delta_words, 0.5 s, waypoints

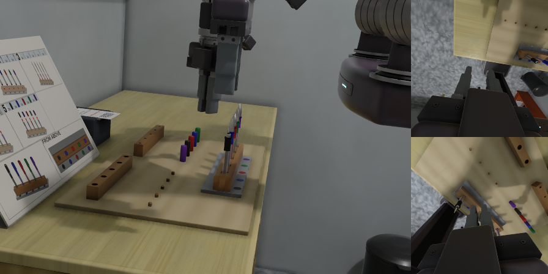R 22 200 1007, -2 100 -2, -76 0 65, 10. L 41 113 755, 0 100 0, 17 0 99, 34. Base. Camera 369, 2 25 97, 100 -9 0

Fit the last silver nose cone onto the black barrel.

R right 40 up 3 near 44 ccw 11 close 10 L right 0 B500500500
